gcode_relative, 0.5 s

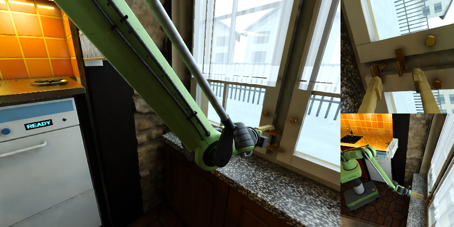R 625 -908 808, 68 -67 -28, 20 -20 96, 52. Camera 40 -604 1094, 94 12 -33, 13 -99 -1

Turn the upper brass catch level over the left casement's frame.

G91 G1 X-22.4 Y22.4 Z12.4 A3.8 B3.8 C-0.2 S51.6
